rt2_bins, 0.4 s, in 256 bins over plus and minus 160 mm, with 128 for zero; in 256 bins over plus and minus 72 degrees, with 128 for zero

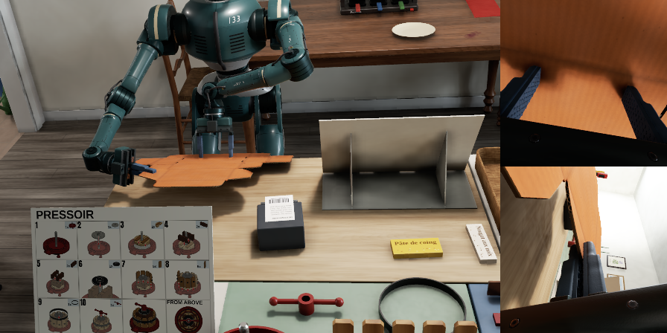R 652 -145 89, 31 95 -7, -32 17 93, 2. L 410 0 5, 42 0 -91, 1 100 0, 90. Base. Camera 2120 410 1021, -84 -15 -52, -11 99 -9

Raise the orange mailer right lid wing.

0 124 130 130 128 109 129 253 138 132 147 127 118 129 45 128 128 128
